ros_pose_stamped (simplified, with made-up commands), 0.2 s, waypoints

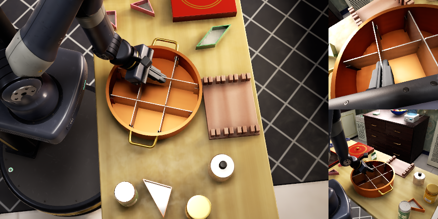R 397 173 826, 69 2 -73, 3 -100 0, 2. Base. Camera 533 -312 2042, -8 30 -95, 97 24 0
pose: {position: {x: 0.3965, y: 0.1726, z: 0.8258}, orientation: {x: -0.929, y: -0.013, z: -0.369, w: 0.004}}
gripper: {position: 0.0015}
base: {forward: 0.0000, left: 0.0000, turn_left: 0.000}

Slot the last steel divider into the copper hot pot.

pose: {position: {x: 0.3961, y: 0.1723, z: 0.8198}, orientation: {x: -0.929, y: -0.013, z: -0.369, w: 0.004}}
gripper: {position: 0.0000}
base: {forward: 0.0000, left: 0.0001, turn_left: 0.000}
